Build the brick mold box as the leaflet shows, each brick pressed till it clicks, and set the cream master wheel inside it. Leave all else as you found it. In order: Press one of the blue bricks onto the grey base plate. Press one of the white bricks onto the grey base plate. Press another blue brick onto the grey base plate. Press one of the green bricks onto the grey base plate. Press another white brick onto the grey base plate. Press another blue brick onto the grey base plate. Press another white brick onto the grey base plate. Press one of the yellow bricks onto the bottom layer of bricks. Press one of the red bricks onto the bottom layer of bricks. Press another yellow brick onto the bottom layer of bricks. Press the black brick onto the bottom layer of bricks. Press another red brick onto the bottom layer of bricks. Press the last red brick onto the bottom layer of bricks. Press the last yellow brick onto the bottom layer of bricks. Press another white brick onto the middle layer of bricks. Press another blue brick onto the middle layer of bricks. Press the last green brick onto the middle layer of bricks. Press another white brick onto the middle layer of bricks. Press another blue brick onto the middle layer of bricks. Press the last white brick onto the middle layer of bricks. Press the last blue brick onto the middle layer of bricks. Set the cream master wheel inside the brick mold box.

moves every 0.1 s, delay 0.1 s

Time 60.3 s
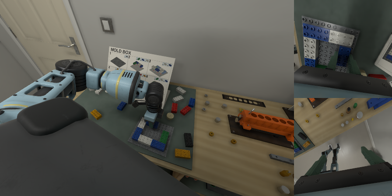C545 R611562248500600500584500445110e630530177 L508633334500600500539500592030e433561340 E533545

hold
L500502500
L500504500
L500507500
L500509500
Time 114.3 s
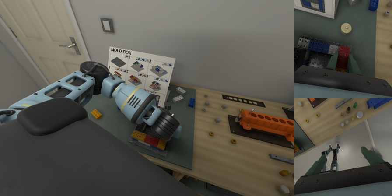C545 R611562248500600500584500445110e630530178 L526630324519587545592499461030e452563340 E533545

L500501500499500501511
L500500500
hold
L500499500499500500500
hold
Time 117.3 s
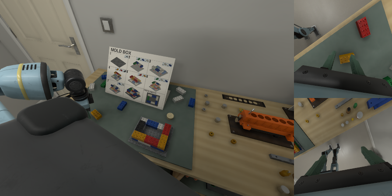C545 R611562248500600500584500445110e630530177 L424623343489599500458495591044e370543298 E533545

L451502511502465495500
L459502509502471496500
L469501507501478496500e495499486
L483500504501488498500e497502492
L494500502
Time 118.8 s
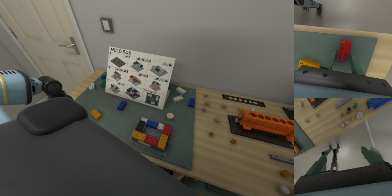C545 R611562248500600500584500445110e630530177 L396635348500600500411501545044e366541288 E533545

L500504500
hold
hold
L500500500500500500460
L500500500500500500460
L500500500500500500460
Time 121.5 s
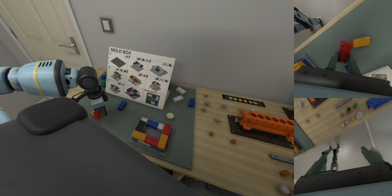C545 R611562248500600500584500445110e630530177 L444621343500600500458500591030e377547309 E533545

L555499494500522500500e538512537
L556499494500522500500e542509536
L556499495500522500500
L555499495500522500500
L556499494500523499500
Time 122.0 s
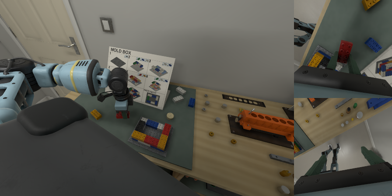C545 R611561248500600500584500445110e630530177 L477620339499600500502500600030e398553328 E533545

L556499494500523499500
L553500495500521500500
L539505496500515500500e540504511
L524510497500510499500e524503505
L510508499
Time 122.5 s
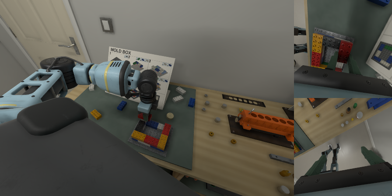C545 R611562248500600500584500445110e630530177 L502621336500600500537500593030e424558339 E533545

hold
hold
hold
L500506502501500501500
L499511503501499502500
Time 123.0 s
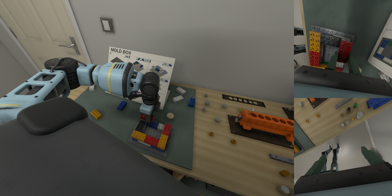C545 R611562248500600500584500445110e630530177 L504623336501600500539500592030e427558339 E533545

L499514501
L500513499
L500509499
hold
hold
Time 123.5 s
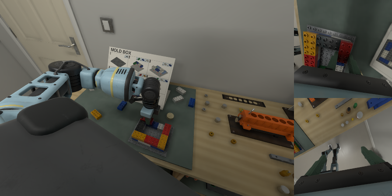C545 R611562248500600500584500445110e630530177 L504629336499600501538500592030e428561339 E533545

L499500500
L499500499499500499500
L499501499
L500504500
L500507500
L500510500499500499500
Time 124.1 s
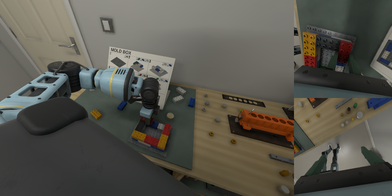C545 R611562248500600500584500445110e630530177 L504630336500600500538500592030e427561339 E533545

L500514500499500498500
L500518500499500497500
L500516500
L499516500499500499500
hold
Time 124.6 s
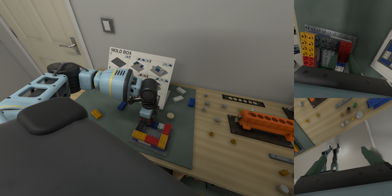C545 R611562248500600500584500445110e630531178 L504631337503600499539499592030e427562339 E533545

hold
L499508500500500502500
L499502500501500504511
L499500500
hold
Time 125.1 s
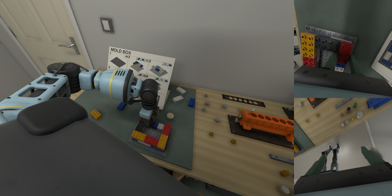C545 R611562248500600499584500445110e630530177 L503631336501600499539500592039e427562338 E533545

hold
hold
hold
hold
L500486500
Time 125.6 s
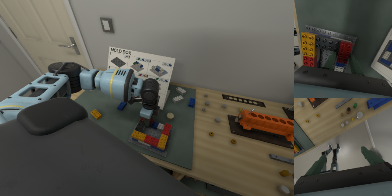C545 R611562248500600500584500445110e630530177 L503631336500600500539500592041e427562338 E533545

L500472499
L501468499
L500474500e499486502
L500485500
L500495500
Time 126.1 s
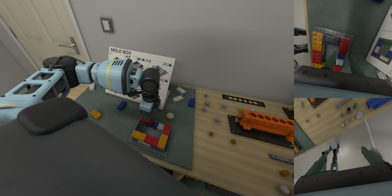C545 R611562248500600500584500445110e630530177 L504618336500600500539500592041e427557339 E533545

hold
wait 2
B499502499
B497505496
B495509492
B493512489
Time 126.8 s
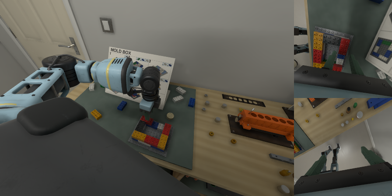C545 R611562248500600500584500445110e629530177 L503618336500600500539500592041e426556339 E533545

B491516486
B489519484
B487523481
B485525479
B484528476
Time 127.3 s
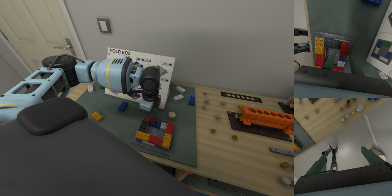C545 R611562248500600500584500445110e628530176 L503618336500600500539500592041e426556340 E533545

B483531474
B482533472
B481535470
B480537469
B479538468
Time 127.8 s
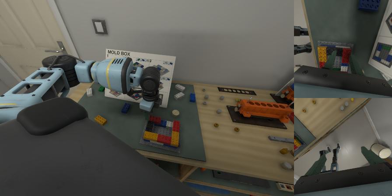C545 R611562248500600500584500445110e630530177 L504618336500600500539500592041e427556339 E533545

L499500500 B478539467
B478540466
B478540466
B478540467
B478539467
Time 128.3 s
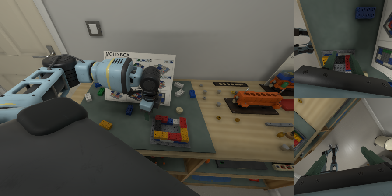C545 R611562248500600500584500445110e630530177 L504618336500600500539500592041e427556340 E533545

B479539467
B480538467
B480537469
B480535471
B482533472
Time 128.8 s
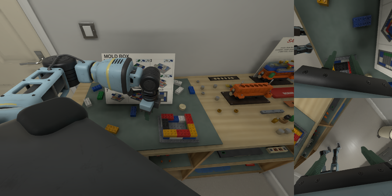C545 R611562248500600500584500445110e630530177 L504618336500600500539500592041e427556339 E533545

B483530474
B484528476
B486525479
B488522481
B489519484
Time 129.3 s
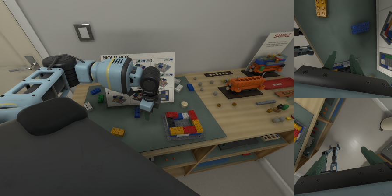C545 R611562248500600500584500445110e630530177 L504618336500600500539500592041e427556339 E533545

B491516486
B493512490
B495508493
B497505496
hold
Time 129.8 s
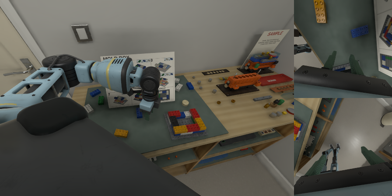C545 R611562248500600500584500445110e630530177 L504618336500600500539500592041e427556340 E533545

hold
hold
hold
hold
L485503494500497500500
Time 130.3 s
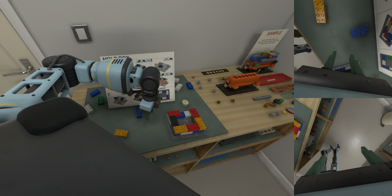C545 R611562248500600500584500445110e630530177 L504618336500600500539500592041e427556339 E533545

L470506487500494500500
L458508482500492500500
L453509480500491500503
L451510479500490500500
L452510479499490500500
